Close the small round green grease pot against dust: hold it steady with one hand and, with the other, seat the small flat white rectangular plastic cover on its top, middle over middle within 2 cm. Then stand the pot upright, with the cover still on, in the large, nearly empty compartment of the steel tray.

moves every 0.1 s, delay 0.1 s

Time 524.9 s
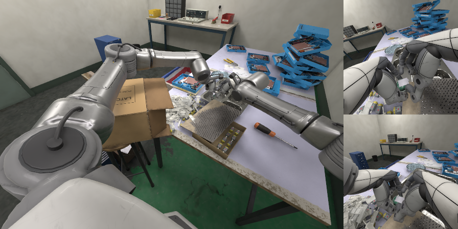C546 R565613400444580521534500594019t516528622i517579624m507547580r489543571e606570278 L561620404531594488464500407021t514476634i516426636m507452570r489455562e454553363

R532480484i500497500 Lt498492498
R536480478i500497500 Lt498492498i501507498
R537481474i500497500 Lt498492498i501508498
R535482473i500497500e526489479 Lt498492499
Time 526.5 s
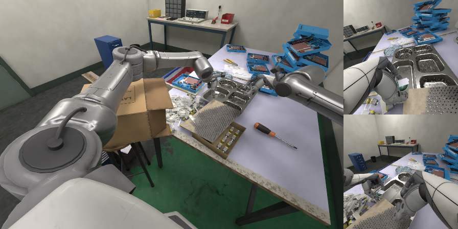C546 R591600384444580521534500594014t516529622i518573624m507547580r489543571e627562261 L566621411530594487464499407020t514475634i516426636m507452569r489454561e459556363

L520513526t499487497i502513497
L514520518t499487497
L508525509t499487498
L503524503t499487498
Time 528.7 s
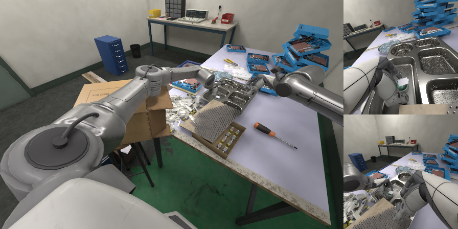C546 R591600384444580521534500594014t516529622i518573624m507547580r489543571e627562261 L574639421531594488464500407030t513481634i517418636m507453572r489455565e476571360

Lm500500506r500502505
Li499500500
L500493498
L500486498m500500501
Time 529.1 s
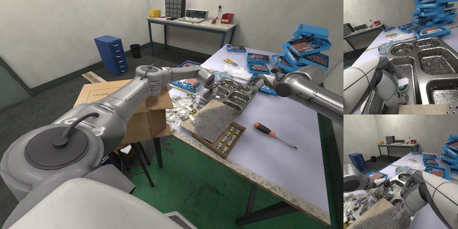C546 R591600384444580521534500594014t516529622i518573624m507547580r489543571e627562261 L574638421531594488464500407030t513481634i516417636m507453579r489457571e476570360

L499479498
L499473499
L497467498
L493463497
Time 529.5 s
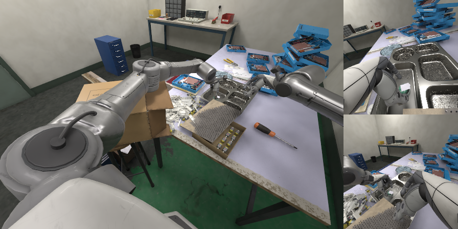C546 R591600384444580521534500594014t516529622i518573624m507547580r489543571e627562261 L574628421531594488464500407030t513481634i516417636m507453580r489457571e474564361

L486463495
L480467493
L478472493
L481478494
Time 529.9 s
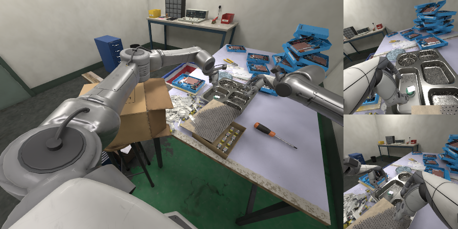C546 R591600384444580521534500594014t516529622i518573624m507547580r489543571e627562261 L566614419531594489464500407030t513481634i516417636m507453580r489457571e463555363

L489486495
L496494497r500500501
hold
hold
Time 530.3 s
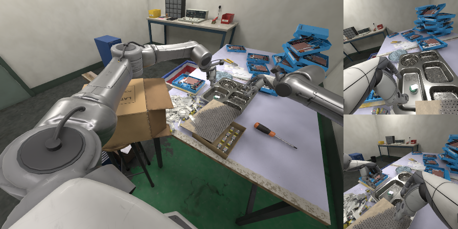C546 R591600384444580521534500594014t516529622i518573624m507547580r489543571e627562261 L563610419531594488464500407030t513481634i516417636m507453580r489457571e460553363

hold
hold
hold
hold
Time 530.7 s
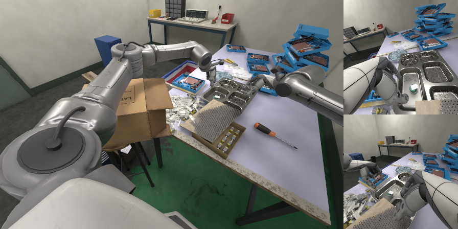C546 R591600384444580521534500594014t516529622i518573624m507547580r489543571e627562261 L563610419531594488464500407030t513481634i516417636m507453580r489457572e460553363

hold
hold
hold
hold
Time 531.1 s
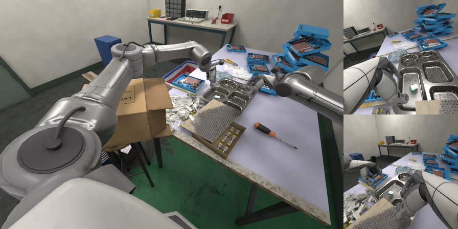C546 R591600384444580521534500594014t516529622i518573624m507547580r489543571e627562261 L563610419531594488464500407030t513481634i516417636m507453580r489457572e460553363

done
